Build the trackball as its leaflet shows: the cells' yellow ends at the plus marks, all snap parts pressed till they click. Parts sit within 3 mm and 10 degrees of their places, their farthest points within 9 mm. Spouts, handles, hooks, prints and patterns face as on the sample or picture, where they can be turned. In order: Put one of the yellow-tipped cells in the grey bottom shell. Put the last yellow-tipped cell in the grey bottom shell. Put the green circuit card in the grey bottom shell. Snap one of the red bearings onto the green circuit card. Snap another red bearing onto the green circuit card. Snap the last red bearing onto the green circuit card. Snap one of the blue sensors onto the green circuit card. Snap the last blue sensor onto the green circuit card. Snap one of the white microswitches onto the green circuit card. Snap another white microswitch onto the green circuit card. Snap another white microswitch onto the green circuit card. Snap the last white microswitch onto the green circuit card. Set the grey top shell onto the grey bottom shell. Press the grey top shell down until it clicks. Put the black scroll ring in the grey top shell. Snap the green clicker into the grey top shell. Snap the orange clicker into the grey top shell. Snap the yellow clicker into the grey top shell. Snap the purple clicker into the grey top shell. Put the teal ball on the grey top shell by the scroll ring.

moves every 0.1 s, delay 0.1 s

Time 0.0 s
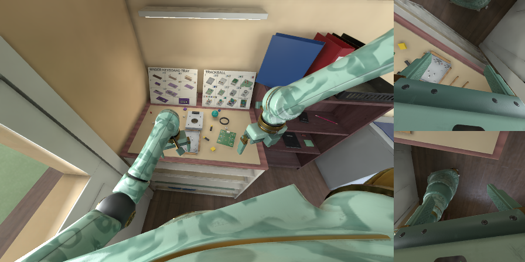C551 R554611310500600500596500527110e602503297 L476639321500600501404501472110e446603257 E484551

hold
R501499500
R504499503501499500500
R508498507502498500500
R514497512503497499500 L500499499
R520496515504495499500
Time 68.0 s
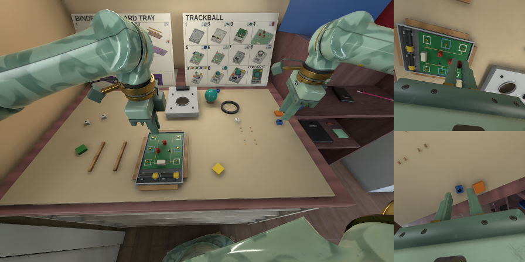C551 R573582325500600500520500598031e627532276 L474579301500600502499498600010e407535274 E484551

L519514475
L511511486
L504507495499500500500
L501503499
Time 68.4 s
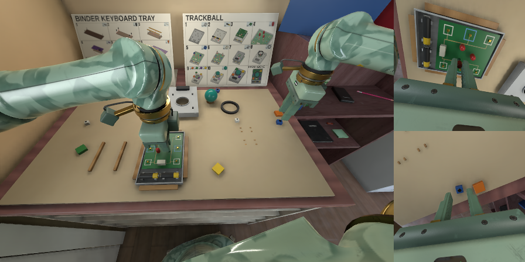C551 R573582325500600500520500598031e627532276 L479584294500600501499499600010e409537275 E484551

hold
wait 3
L500500500
L500501500
L501503499
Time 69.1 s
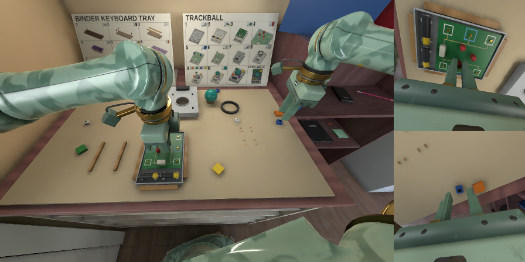C551 R573582325500600500520500598031e627532276 L479584294500600500499500600010e409537275 E484551

L501504499
L500504500
L500504500
L500504499
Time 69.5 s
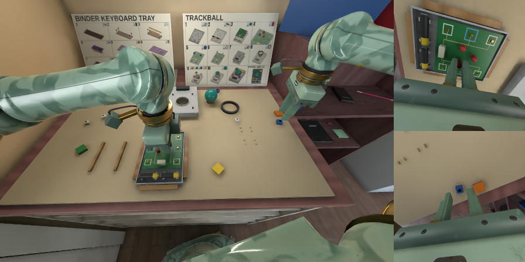C551 R573582325500600500520500598031e627532276 L480586294500600500499500600010e409539275 E484551

L500504499
L500505500
L500505500
L500508500
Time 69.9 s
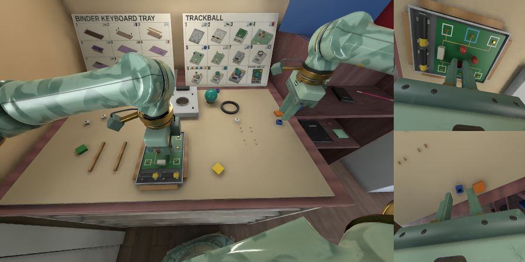C551 R573582325500600500520500598031e627532276 L480588294500600501499499600010e409540275 E484551

L499511500
L500511500
L500512500
hold
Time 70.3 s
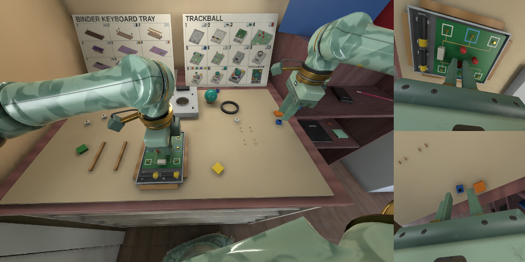C551 R573582325500600500520500598031e627532277 L480588294500600501499499600011e409540275 E484551

L500510500
L500505500
L500500500
L500497500
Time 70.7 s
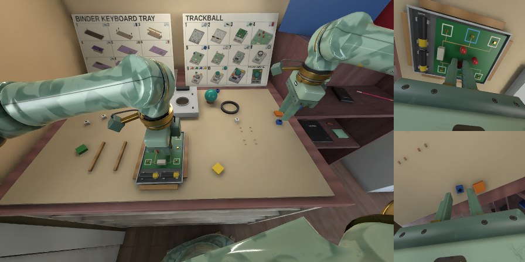C551 R573582325500600500520500598031e627532276 L480588294500600500499500600010e409540275 E484551

L500495500
hold
hold
hold
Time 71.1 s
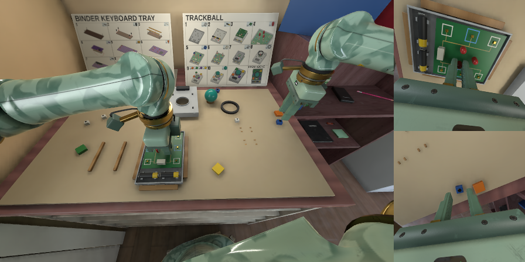C551 R573582325500600500520500598031e627532276 L480587294500600500499500600010e409539275 E484551

R501501499 L500499500
R502504499499500500500 L500500500
R502509499 L500501500
R502514500499500500500 L500502500
R502517500
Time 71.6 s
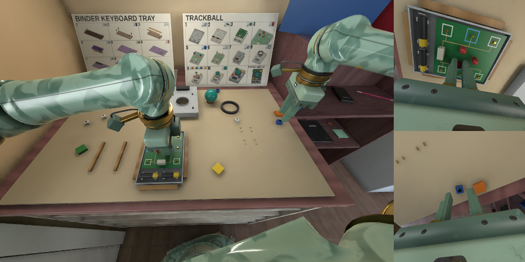C551 R574585325500600499520501598031e627533276 L480588294500600500499500600010e409540275 E484551

R500516499
R500510499
R500505499
hold
